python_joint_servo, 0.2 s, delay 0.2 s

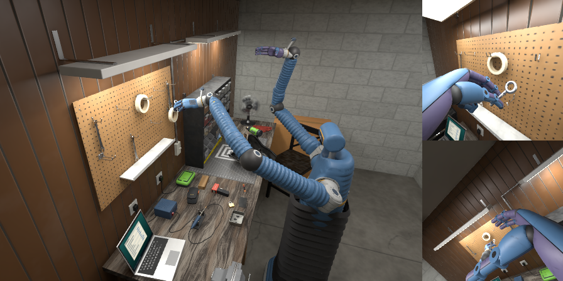R joints 119 32 -26 88 70 -87 107, 491 -198 1114, 35 94 -5, 93 -34 11, 116, tips 15 -27 139, 23 111 142, 6 111 142, -11 112 137. L joints 122 21 -90 64 47 -76 111, 977 129 783, 78 -21 -59, -47 -82 -33, 4, tips 14 -34 144, 23 -53 142, 6 -53 143, -9 -36 58. Torso joints 467. Camera 300 1476 1331, 28 -84 -46, -95 -32 1
right.servo_j([2.074, 0.567, -0.458, 1.544, 1.223, -1.518, 1.870])
right.gripper.move(0.116)
right.move_thumb(0.015, -0.027, 0.139)
right.move_index(0.023, 0.111, 0.142)
right.move_middle(0.006, 0.111, 0.142)
right.move_ring(-0.011, 0.112, 0.137)
left.servo_j([2.127, 0.373, -1.564, 1.122, 0.818, -1.333, 1.936])
left.gripper.move(0.004)
left.move_thumb(0.014, -0.034, 0.144)
left.move_index(0.023, -0.053, 0.142)
left.move_middle(0.006, -0.053, 0.143)
left.move_ring(-0.009, -0.036, 0.058)
torso.move(0.467)

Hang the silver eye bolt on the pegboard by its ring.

right.servo_j([2.075, 0.565, -0.459, 1.542, 1.223, -1.518, 1.870])
left.servo_j([2.139, 0.257, -1.554, 0.892, 0.802, -1.198, 1.855])
left.gripper.move(0.000)
left.move_thumb(0.015, -0.046, 0.143)
left.move_index(0.022, -0.045, 0.139)
left.move_middle(0.006, -0.046, 0.139)
left.move_ring(-0.009, -0.035, 0.058)
